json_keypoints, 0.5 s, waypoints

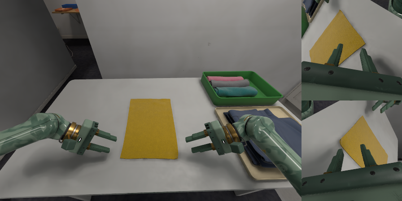R 394 -159 81, -1 83 -55, 44 50 75, 44. L 397 157 80, 0 -78 -62, -52 53 -67, 45. Base. Head 0 45. Camera 192 0 522, 71 0 -71, 0 -100 0
{"right": {"points": [395.7, -259.1, 146.8, 380.1, -174.9, 56.9, 408.1, -143.1, 104.4]}, "left": {"points": [396.8, 251.0, 154.6, 380.0, 174.1, 58.4, 413.3, 139.7, 101.8]}, "base": [0.0, 0.0, 0.000], "head": [-0.003, 0.784]}

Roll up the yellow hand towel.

{"right": {"points": [398.7, -253.6, 137.0, 369.1, -159.2, 62.1, 424.1, -142.0, 88.9]}, "left": {"points": [401.7, 250.0, 140.0, 371.9, 157.8, 62.1, 428.8, 140.6, 87.5]}, "base": [0.0, -0.1, 0.000], "head": [-0.005, 0.783]}
